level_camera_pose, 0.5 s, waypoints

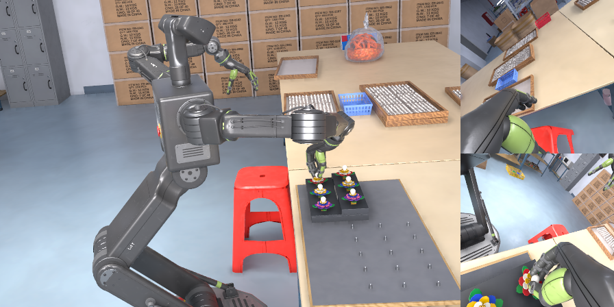R 228 742 1713, -1 100 -1, -54 0 84, 6, tips 14 37 123, 21 58 125, 4 58 125, -13 53 122, -27 55 109. L 0 561 2230, 0 100 0, -98 0 -21, 96, tips 15 12 123, 21 -106 124, 4 -106 125, -13 -107 122, -28 -104 102. Base. Camera 815, -3 35 94, 100 9 0
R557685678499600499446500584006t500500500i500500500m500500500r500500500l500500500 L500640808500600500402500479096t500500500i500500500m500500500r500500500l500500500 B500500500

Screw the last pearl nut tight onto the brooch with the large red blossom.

R557686678499600500441500580023t499491500i500509499m500510500r500514500l501511500
